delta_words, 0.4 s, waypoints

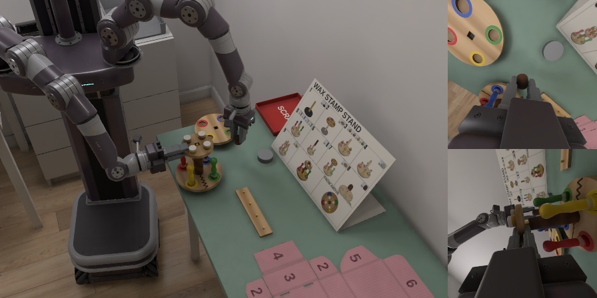R -129 1121 1099, 93 0 37, 0 100 1, 11. L 45 1163 1202, -1 100 0, 81 1 -58, 25. Base. Camera 1279, 0 71 70, 100 0 0

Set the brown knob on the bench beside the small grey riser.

R left 11 up 36 near 7 tipaway 0 close 11 L right 30 down 76 away 41 cw 22 tipright 1 close 25 B500500500
